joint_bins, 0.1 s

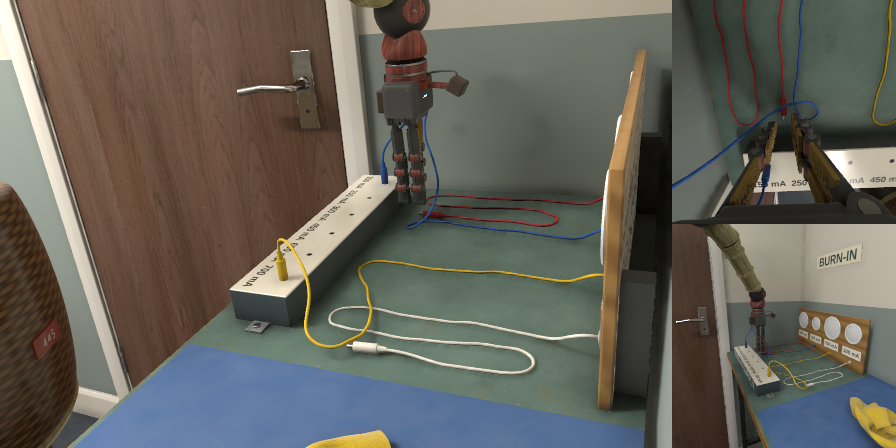R joints -25 52 11 69 0 48 -134, 702 306 51, 0 -1 -100, -37 -93 1, 24. Torso joints 264. Base. Camera 689 -670 411, -12 91 -39, 99 8 -12

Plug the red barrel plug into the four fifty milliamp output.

128 130 128 127 128 127 128 47 128 128 128 128
